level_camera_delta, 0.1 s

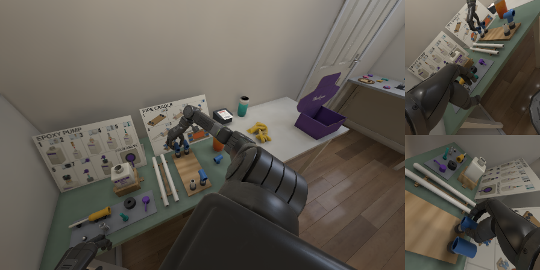R -147 598 558, -2 100 0, -92 -2 -38, 22, tips 15 29 124, 24 66 125, 5 65 125, -10 43 56, -22 41 51. L -304 566 66, 0 98 17, -1 17 -98, 35, tips 15 -22 124, 24 -72 126, 6 -72 125, -10 -40 66, -21 -39 59. Base. Head -59 42. Camera 705, 0 67 74, 100 0 0

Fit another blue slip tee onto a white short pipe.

R501502499500500499501t500499500i500501500m500501500r500500500l501499501 L500500500t500501500i500500500m500500500r500500499l500500499 B500500500
